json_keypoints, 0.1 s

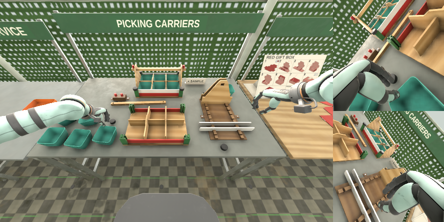R 439 -364 243, 0 0 -100, 94 34 0, 15, tips 12 25 104, 18 53 105, 3 53 105. L 486 317 90, -13 2 -99, -98 12 14, 19, tips 13 -24 105, 18 -55 106, 4 -55 105. Base. Head 0 42. Camera 135 0 577, 66 0 -75, 0 -100 0
{"right": {"points": [438.4, -364.4, 363.2, 422.0, -370.3, 243.1, 455.3, -358.1, 243.2], "thumb": [12.3, 25.1, 104.3], "index": [18.0, 53.3, 105.1], "middle": [2.9, 53.1, 105.0]}, "left": {"points": [501.8, 314.0, 209.0, 466.7, 319.1, 92.8, 504.7, 314.5, 87.5], "thumb": [12.7, -23.5, 104.7], "index": [17.7, -54.5, 105.6], "middle": [3.5, -55.0, 105.4]}, "base": [0.0, 0.0, 0.000], "head": [-0.001, 0.734]}

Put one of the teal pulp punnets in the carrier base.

{"right": {"points": [438.4, -364.2, 363.0, 422.2, -370.1, 243.0, 455.2, -358.0, 243.1], "thumb": [12.2, 25.4, 104.2], "middle": [2.9, 53.6, 105.5]}, "left": {"points": [503.9, 313.2, 203.0, 468.4, 317.8, 86.9, 506.0, 313.5, 81.5], "thumb": [12.8, -23.3, 104.7]}, "base": [0.1, 0.1, 0.000]}
